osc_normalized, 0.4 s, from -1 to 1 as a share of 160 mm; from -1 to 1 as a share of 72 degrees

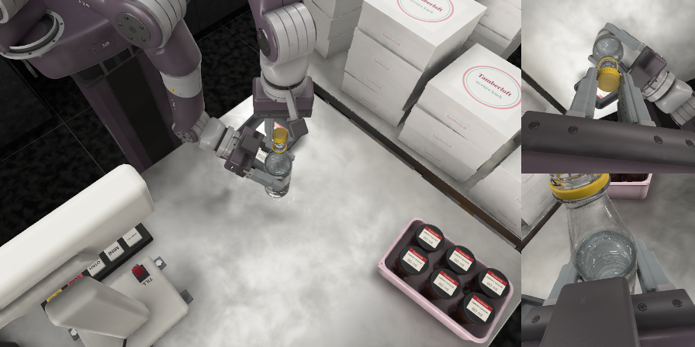R 535 6 115, 86 35 -38, 38 -92 0, 63. L 524 2 261, 0 0 -100, -73 -68 0, 29. Camera 759 -304 811, -33 35 -88, 74 67 -1

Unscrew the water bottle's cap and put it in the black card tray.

[0.154, -0.092, 0.001, 0.000, 0.003, -0.036, -0.16, -0.159, 0.162, -0.071, 0.000, 0.001, 0.027, 1.00]
